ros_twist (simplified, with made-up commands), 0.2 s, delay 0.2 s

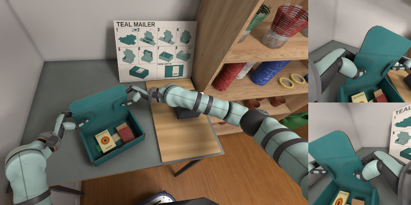R 563 -2 152, -10 90 -42, 99 11 0, 2, tips 12 30 103, 18 44 104, 3 45 104. L 545 137 151, 10 -90 -42, -99 -11 0, 3, tips 13 -29 103, 19 -44 104, 4 -45 104. Base. Camera 230 78 654, 47 -32 -82, -43 -90 11

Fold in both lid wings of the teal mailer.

right_twist: {linear: {x: -0.010, y: -0.011, z: 0.000}, angular: {x: 0.00, y: 0.00, z: 0.00}}
right_gripper: {position: 0.008}
right_thumb: {thumb_x: -0.001, thumb_y: -0.010, thumb_z: 0.000}
right_index: {index_x: 0.000, index_y: 0.014, index_z: 0.000}
right_middle: {middle_x: 0.000, middle_y: 0.010, middle_z: -0.002}
left_twist: {linear: {x: -0.013, y: 0.009, z: -0.003}, angular: {x: 0.00, y: 0.00, z: 0.00}}
left_gripper: {position: 0.007}
left_thumb: {thumb_x: -0.001, thumb_y: 0.008, thumb_z: 0.006}
left_index: {index_x: 0.003, index_y: -0.006, index_z: 0.004}
left_middle: {middle_x: 0.000, middle_y: -0.005, middle_z: 0.005}
cmd_vel: {linear: {x: 0.000, y: 0.000}, angular: {z: 0.00}}
